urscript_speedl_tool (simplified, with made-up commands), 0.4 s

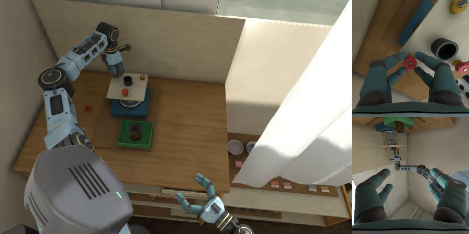R 93 832 274, -71 0 70, -70 0 -71, 80, tips 19 -48 131, 19 48 131, -19 48 131, -19 -48 131. L -238 848 829, 0 100 0, 56 0 -83, 17, tips 18 16 131, 19 -16 131, -19 -16 131, -19 16 131. Base. Camera 1052, 4 82 57, 100 -5 0

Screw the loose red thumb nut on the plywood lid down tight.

right: speedl(in_tool([0.000, 0.000, 0.000, 0.00, 0.00, 0.00]), a=5)
right: rq_move(72)
right: set_thumb([0.000, 0.000, 0.000])
right: set_index([0.000, 0.000, 0.000])
right: set_middle([0.000, 0.000, 0.000])
right: set_ring([0.000, 0.000, 0.000])
left: speedl(in_tool([-0.001, -0.001, 0.000, 0.00, -0.01, -2.23]), a=5)
left: rq_move(217)
left: set_thumb([0.000, 0.000, 0.000])
left: set_index([0.000, 0.000, 0.000])
left: set_middle([0.000, 0.000, 0.000])
left: set_ring([0.000, 0.000, 0.000])
set_base([0.000, 0.000, 0.000])
